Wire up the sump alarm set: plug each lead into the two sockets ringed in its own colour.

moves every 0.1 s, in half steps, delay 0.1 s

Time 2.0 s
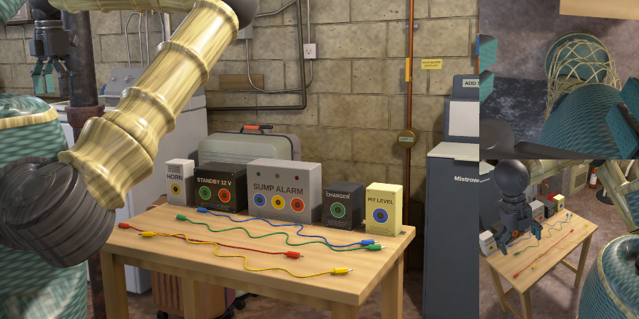C513 R391533590500600500572500431112e496488535

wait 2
R499502501500502500500
R499506504501504499500
R500512506503508497500
R500516508504510499500
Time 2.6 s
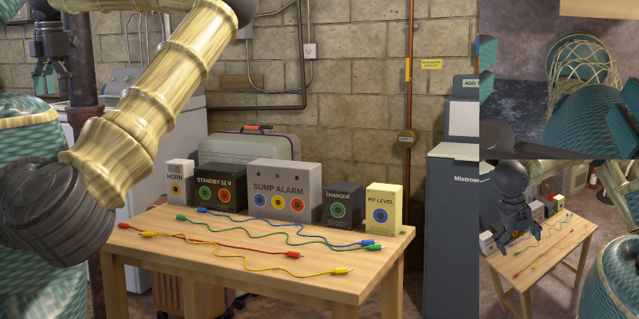C513 R391535591501600501570500428112e496487535

R499518510506514497500
R500522514507516496500
R499526516508518497500e487480490
R503530517510522496500
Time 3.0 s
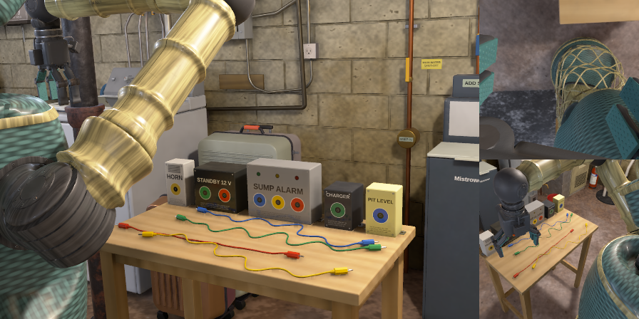C513 R391540594504600506561502421112e494484534

R504532518510524496500
R507536521513526496500
R510540524514528497500e483476486
R511542526517530497500e480470483
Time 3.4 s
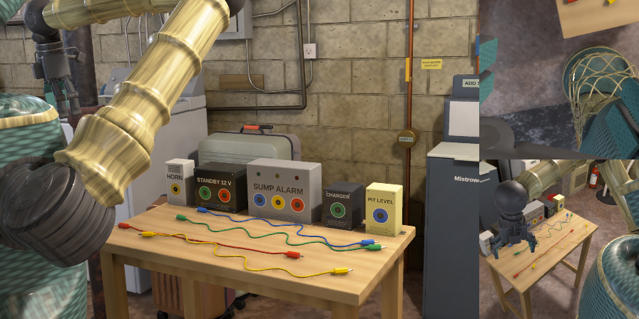C513 R392548599509599513544508411112e491480531

R515542524517530497500e477472483
R520544526517532497500e477472483
R524544527518534499500e476472482
R530544527521534499500e475468480
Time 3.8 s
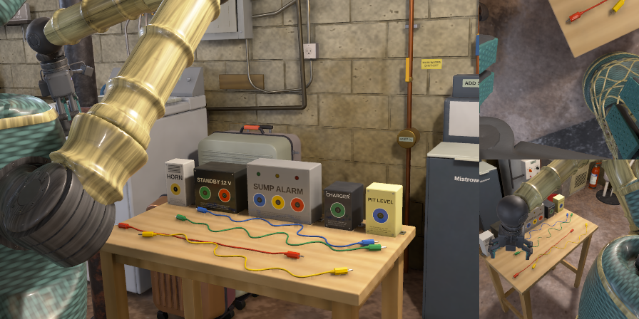C513 R396557604515596523522519404112e486474528

R534544526523534500500e475468477
R539544526523534503500e473468476
R545542526524536504500e472468474
R549540521524536504500e469468474
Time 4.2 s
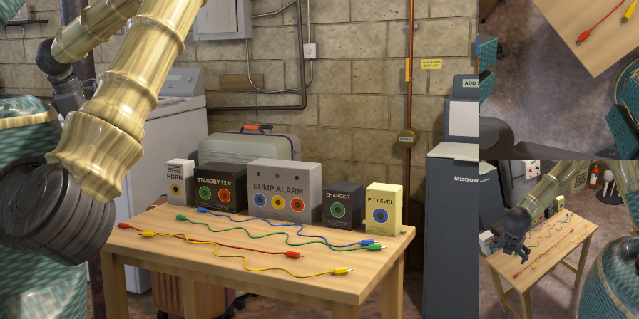C513 R405567610521592534496535406112e480467523

R552538519525534506500e468466473
R558536516524534507500e466466472
R564534513524534510500e463466469
R566532507523534511500e462468467
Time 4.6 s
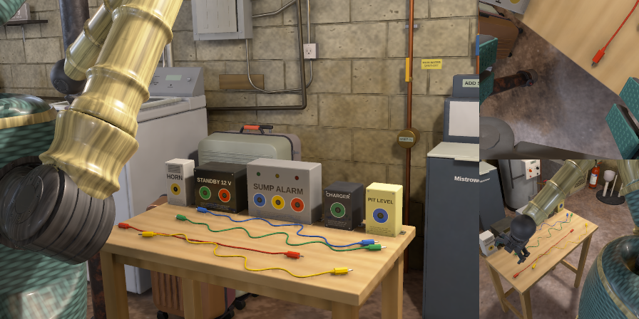C513 R417576614526586544470550419112e473460517

R569526502523532511500e462468467
R571522497523532514500e461468466
R574520492521532516500e459468464
R575518485520532517500e459470464
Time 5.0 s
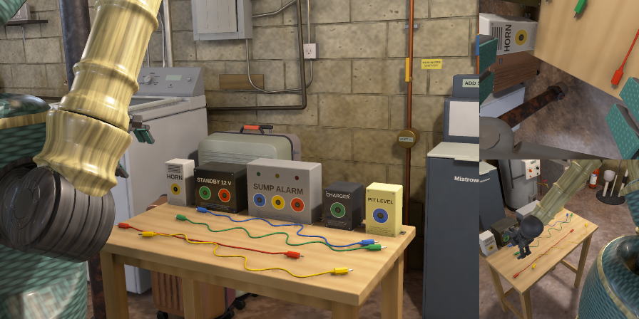C513 R432581614528581551447557438112e465454510

R578514479518532518500e459470462
R579508478517528520500e461472460
R579500481518520518500e465474459
R572494488515506516500e476480462
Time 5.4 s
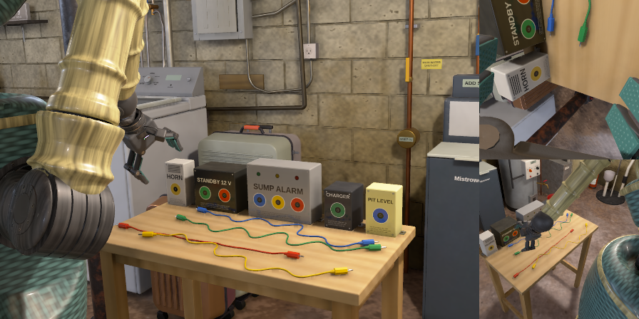C513 R449583610527578556428555458112e457448502

R558492493510490510500e487486467
R547492493504482504500e494490472
R540496486500480503500e499492476
R538500479497478503500e500492477
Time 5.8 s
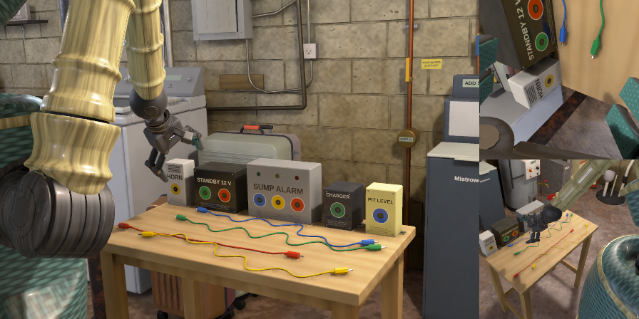C513 R460582607516577562430553453112e456445495

R538504470493480501500e500492477
R538508462490482501500e499494479
R540508455487482501500
R540510446483484500500
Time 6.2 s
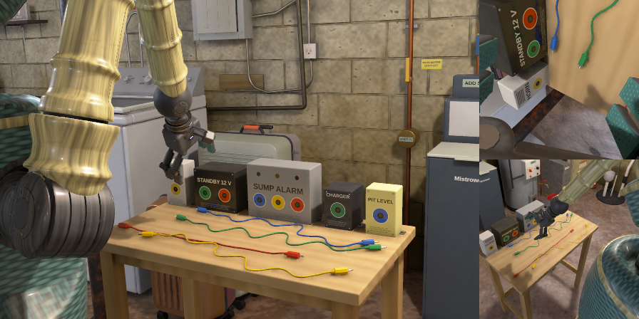C513 R469583600506581559437549440112e457444490

R540512441482486501500e494494480
R540514435480488500500e500494480
R544516431479490499500e497494480
R544514428476490498500e494496483
